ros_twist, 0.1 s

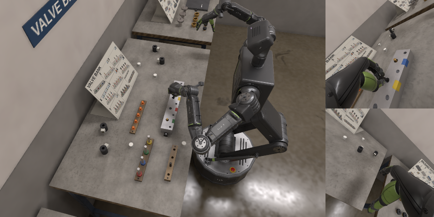R 334 -472 218, -1 0 -100, 100 0 -1, 96, tips 15 -12 123, 23 106 124, 6 106 125, -10 40 66, -21 39 60. L 441 79 96, 19 -13 -97, -75 62 -23, 3, tips 15 -37 124, 24 -56 125, 6 -54 125, -10 -42 57, -21 -41 52. Base. Camera 281 1034 1212, 15 -59 -80, -97 -24 -1

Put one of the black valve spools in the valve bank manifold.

right_twist: {linear: {x: 0.000, y: 0.000, z: 0.000}, angular: {x: 0.00, y: 0.00, z: 0.00}}
right_gripper: {position: 0.096}
right_thumb: {thumb_x: 0.000, thumb_y: 0.000, thumb_z: 0.000}
right_index: {index_x: 0.000, index_y: 0.000, index_z: 0.000}
right_middle: {middle_x: 0.000, middle_y: 0.000, middle_z: 0.000}
right_ring: {ring_x: 0.000, ring_y: 0.000, ring_z: 0.000}
right_little: {little_x: 0.000, little_y: 0.000, little_z: 0.000}
left_twist: {linear: {x: 0.001, y: -0.001, z: -0.021}, angular: {x: 0.00, y: 0.00, z: 0.00}}
left_gripper: {position: 0.000}
left_thumb: {thumb_x: 0.000, thumb_y: 0.000, thumb_z: 0.000}
left_index: {index_x: 0.000, index_y: 0.000, index_z: 0.000}
left_middle: {middle_x: 0.000, middle_y: 0.000, middle_z: 0.000}
left_ring: {ring_x: 0.000, ring_y: 0.000, ring_z: 0.000}
left_little: {little_x: 0.000, little_y: 0.000, little_z: 0.000}
cmd_vel: {linear: {x: 0.000, y: 0.000}, angular: {z: 0.00}}
